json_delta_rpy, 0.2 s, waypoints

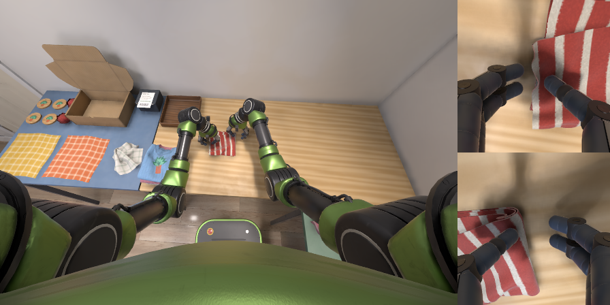R 611 -50 26, -1 -6 -100, -13 -99 6, 34, tips 0 -26 146, 12 25 147, -12 25 147. L 567 106 26, 6 6 -100, -5 -100 -6, 22, tips 0 20 146, 12 -19 147, -12 -19 147. Base. Head 0 63. Camera 98 0 829, 45 0 -89, 0 -100 0

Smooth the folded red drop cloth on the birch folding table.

{"right": {"position": {"x": 0.1, "y": -5.8, "z": -0.8}, "rotation": {"roll": 0.0, "pitch": -0.4, "yaw": 0.0}, "index": {"index_x": 0.0, "index_y": 0.1, "index_z": -0.1}, "middle": {"middle_x": 0.0, "middle_y": 0.1, "middle_z": -0.1}}, "left": {"position": {"x": 5.0, "y": -3.8, "z": 0.2}, "rotation": {"roll": 0.0, "pitch": -0.4, "yaw": -0.5}, "thumb": {"thumb_x": 0.0, "thumb_y": -0.1, "thumb_z": 0.2}, "index": {"index_x": 0.0, "index_y": -0.1, "index_z": 0.4}, "middle": {"middle_x": 0.0, "middle_y": 0.3, "middle_z": -0.3}}}
